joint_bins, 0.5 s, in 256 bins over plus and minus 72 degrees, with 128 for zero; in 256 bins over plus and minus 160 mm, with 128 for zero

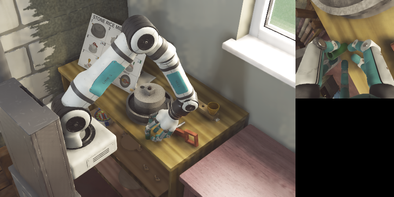R joints 21 40 115 21 57 57, 407 -51 35, -34 45 -83, -15 -89 -42, 37, tips 0 -30 147, 23 -7 145, 14 19 145, -15 21 145, -27 -4 146. Torso joints 682. Base. Camera -381 -832 1199, 53 54 -66, 72 -70 0

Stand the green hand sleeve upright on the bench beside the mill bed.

128 125 129 128 130 129 233 128 103 126 153 120 126 150 159 123 113 149 126 104 119 127 128 128 128 128
